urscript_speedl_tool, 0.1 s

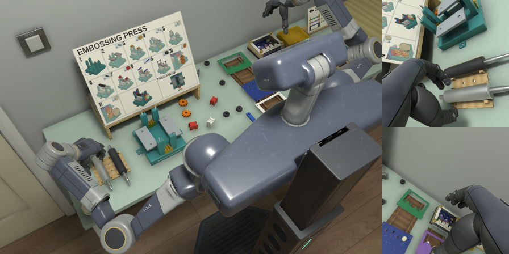R 316 789 1059, 0 100 0, -52 0 86, 96, tips 15 -12 123, 21 106 124, 4 106 125, -13 107 122, -28 104 102. L -344 1036 602, -10 99 8, -58 0 -82, 41, tips 15 -19 124, 23 -75 125, 6 -75 126, -9 -40 66, -21 -39 60. Base. Camera 1124, 0 81 59, 100 0 0

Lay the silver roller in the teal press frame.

speedl(in_tool([0.000, 0.000, 0.000, 0.00, 0.00, 0.00]), a=5) # right
rq_move(0) # right
set_thumb([0.000, 0.000, 0.000]) # right
set_index([0.000, 0.000, 0.000]) # right
set_middle([0.000, 0.000, 0.000]) # right
set_ring([0.000, 0.000, 0.000]) # right
set_little([0.000, 0.000, 0.000]) # right
speedl(in_tool([0.044, -0.030, 0.031, 0.12, -0.15, 0.96]), a=5) # left
rq_move(144) # left
set_thumb([0.000, 0.000, 0.000]) # left
set_index([0.000, 0.000, 0.000]) # left
set_middle([0.000, 0.000, 0.000]) # left
set_ring([0.000, 0.000, 0.000]) # left
set_little([0.000, 0.000, 0.000]) # left
set_base([0.000, 0.000, 0.00])
